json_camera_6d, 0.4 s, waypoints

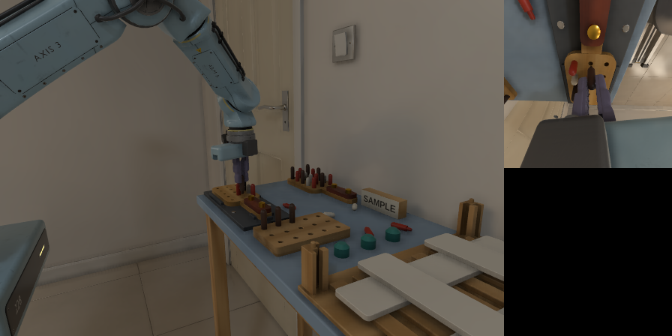R -22 22 796, 5 97 22, -77 18 -62, 10. Base. Camera 278, -4 -97 -23
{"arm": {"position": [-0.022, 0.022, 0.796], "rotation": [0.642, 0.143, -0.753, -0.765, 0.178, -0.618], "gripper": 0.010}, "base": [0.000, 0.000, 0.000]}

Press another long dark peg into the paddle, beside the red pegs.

{"arm": {"position": [-0.021, 0.035, 0.799], "rotation": [0.635, 0.144, -0.759, -0.771, 0.177, -0.612], "gripper": 0.000}, "base": [0.000, 0.000, 0.000]}
